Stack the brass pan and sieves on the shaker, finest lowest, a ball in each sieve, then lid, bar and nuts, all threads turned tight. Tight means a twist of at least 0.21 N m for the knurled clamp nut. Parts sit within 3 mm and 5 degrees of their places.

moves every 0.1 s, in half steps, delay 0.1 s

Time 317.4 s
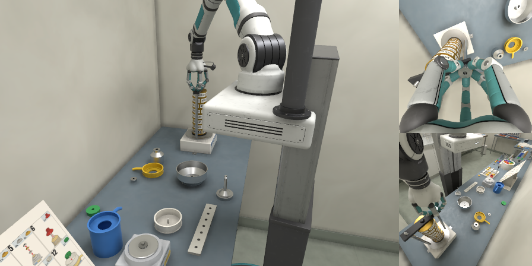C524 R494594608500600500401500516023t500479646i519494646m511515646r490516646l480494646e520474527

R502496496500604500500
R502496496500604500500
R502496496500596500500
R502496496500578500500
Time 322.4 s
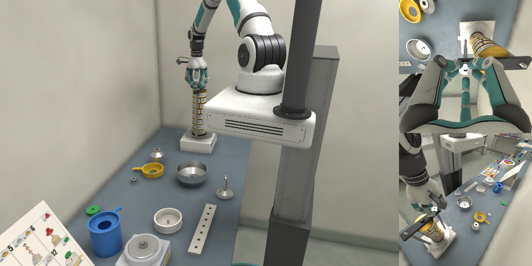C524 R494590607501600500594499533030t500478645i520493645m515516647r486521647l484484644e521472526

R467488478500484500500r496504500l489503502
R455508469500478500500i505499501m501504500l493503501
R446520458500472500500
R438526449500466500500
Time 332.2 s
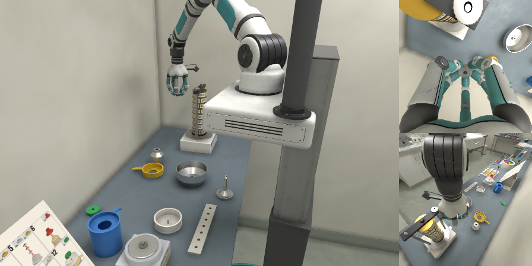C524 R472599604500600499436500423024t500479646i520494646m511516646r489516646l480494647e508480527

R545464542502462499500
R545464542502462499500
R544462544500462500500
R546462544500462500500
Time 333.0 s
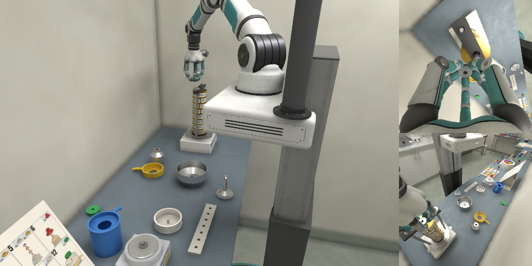C524 R493586627501600499484500401024t500479646i520494646m511516646r489516646l480494647e519485535

R539504547
R524502527t500511494i484503491m495492495r510486491
R511500510
hold
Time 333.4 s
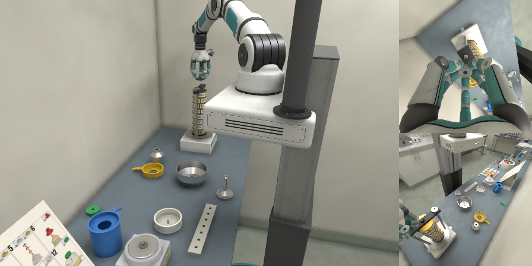C524 R500587637501600500486500401024t500479646i520494646m511516646r489516646l480494647e522495542

hold
hold
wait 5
R501496494
R500496493
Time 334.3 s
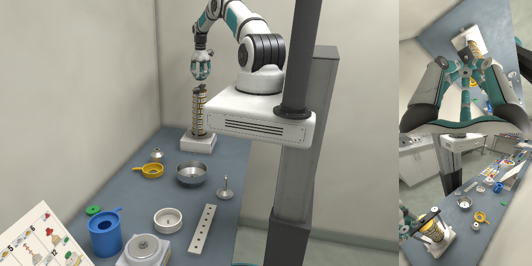C524 R500587637501600500486500401024t500480646i520494646m511516646r489516646l480494647e522495542

hold
R501496497500498500500
hold
hold
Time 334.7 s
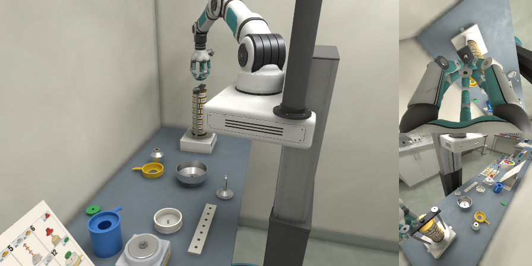C524 R500587637501600500487500401024t500480646i520494646m511516646r489516646l480494647e522495541

R507500500499500503500
R513502506
R515506509499500503500
R514510508499500503500t499511494r509485490
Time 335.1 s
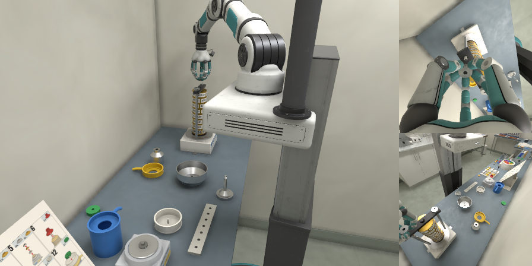C524 R501588638500600500487500401024t500480646i520494646m511516646r489516646l480494647e523496542

R509512504
R504514500501500502500
R501512497
R502508496
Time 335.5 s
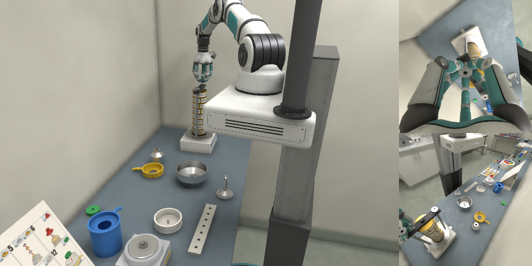C524 R503591639498600499487499401024t500480646i520494646m511516646r489516646l480494647e524499544

R502508496
R501508497
hold
R500498496
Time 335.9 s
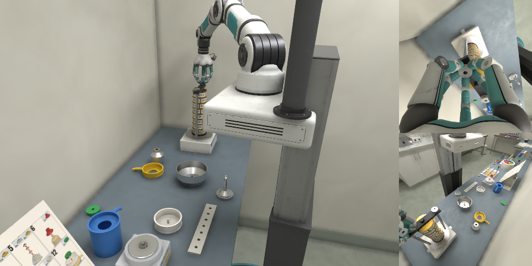C524 R503593639498600499487499401024t500479646i520494646m511516646r489516646l481494647e524500544

hold
hold
R500498496500542500500t499514492i479504488m492489493r512481486l514507492
R500498496500584500500t499515492i478505487m491488492l515507491
R500498496500600500500t499515492r513480486
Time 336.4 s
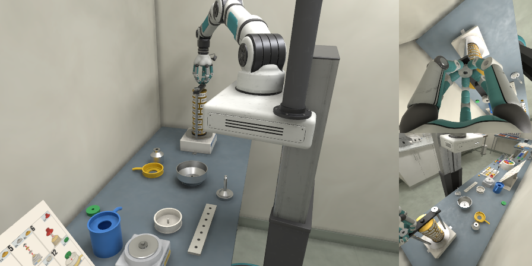C524 R503593639498600500476499403023t500479646i520494646m512516646r489516646l481494646e524500544

R501498494500604500500t499515492m491488493r512480486
R501498494500604500500
R501498494500604500500
R501498494501604502500
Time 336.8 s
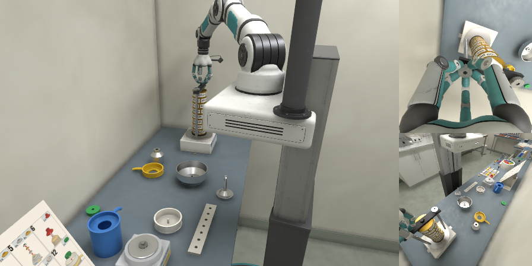C524 R503593639499600501416500446023t500479646i519494646m511516646r489515646l481494646e524499543

R501498494501604502500
R501498494498604501500
R501498494498604501500
R500498493500604500500
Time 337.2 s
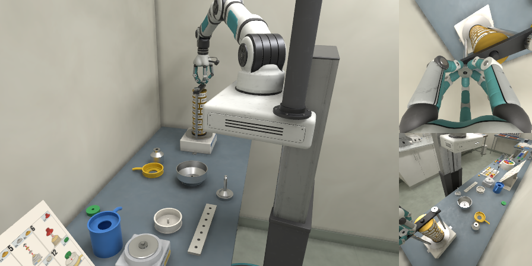C524 R503593640499600502402499520023t500479646i519494646m511516646r489515646l480494646e524498543

R500498493500604500500
R500498493500602500500t499515492m492489493l516506492
R500498493500602500500
R500498493500604500500
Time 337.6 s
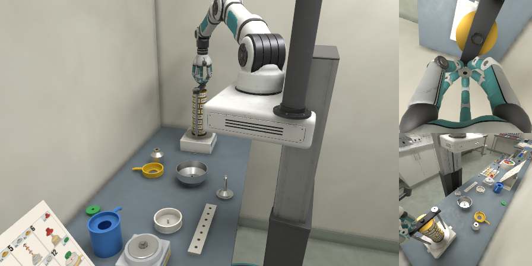C524 R503593640501600502443499582023t500480646i519494646m511516646r489516646l480494646e523498543

R500498493498604501500
R500498493498604501500t499514492m493487493r513479485l517506491
R500498493500604500500t499514492
R499498494500604500500t499514492
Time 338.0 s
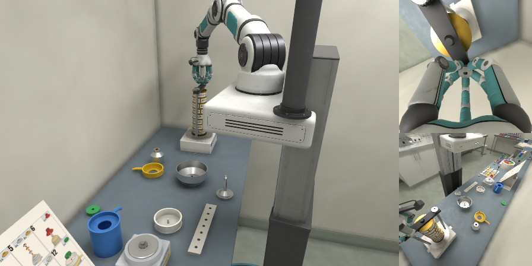C524 R503593639502600501515499599023t500480646i519495646m511517646r489516646l481495647e523500544

R499498494501604502500t499514492m492487492
R499498494501604502500t499514492
R499498494498604501500t499514492
R499498494498604501500t499514492
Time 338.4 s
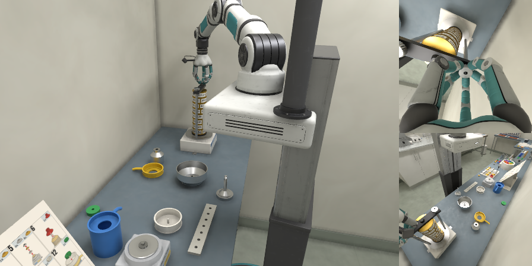C524 R503593639502600500580498560024t500481645i519495646m511517647r489517646l481495647e523500544

R499498494500604500500t499514492i479505488
R499498494500604500500t499514492
R500498496501604502500t499514492m491488492
R500498496501604502500t499514492
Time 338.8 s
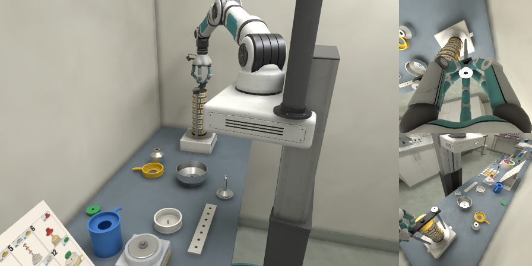C524 R503593639501600498598499479024t500481645i520495646m512516647r489516646l481495646e523502544

R500498496500602500500t499514492
R500498496498602501500t499514492l515505491
R500498496499596503500t499514492
R500498496501562502500t499514492
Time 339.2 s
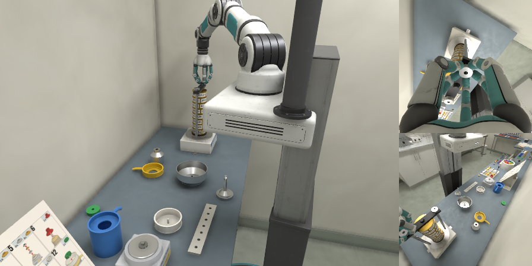C524 R503593639500600498564499423023t500480645i520495646m512516647r490516646l481495646e523502544

R500498496500524500500t499514492
Rt499514492m491489493
Rt499514492
R501496497t499514492
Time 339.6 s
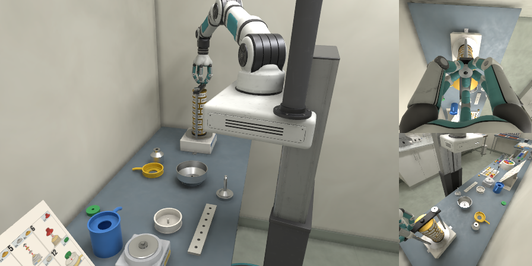C524 R503593639499600498540499408023t500480645i520495646m512516646r490516646l481495646e524502544

Rt499514492
Rt499514492
Rt499514492
Rt499514492
Rt499514492
Rt499514492r512478484
Rt499514492
Rt499514493i479505488m492489494r512479486l514505492
R501498497500498500500t499507497i490502495m496495497r506489494l507503497
R500498496500494500500t500499500i499500500m500499500r501500500l501500500
R499498494502492499500i501500500m500501500r500501500l499500500
